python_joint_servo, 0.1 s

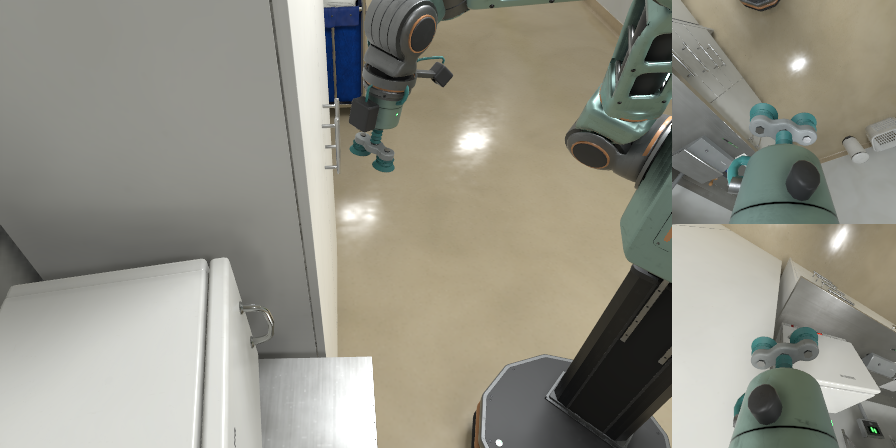R joints 157 -11 -60 104 -53 -49 -3, 448 -448 428, 18 -7 -98, 6 100 -5, 40. L joints 156 6 -14 76 -3 -80 -12, 566 375 464, 0 0 -100, 0 100 0, 40. Torso joints 783. Camera 864 -83 844, -48 -52 -71, -71 71 -4
right.servo_j([2.743, -0.196, -1.040, 1.821, -0.928, -0.857, -0.055])
right.gripper.move(0.040)
left.servo_j([2.721, 0.102, -0.244, 1.318, -0.048, -1.391, -0.216])
left.gripper.move(0.040)
torso.move(0.783)

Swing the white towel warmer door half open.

right.servo_j([2.713, -0.279, -0.979, 1.974, -0.823, -0.581, -0.057])
left.servo_j([2.722, 0.101, -0.243, 1.318, -0.048, -1.393, -0.216])
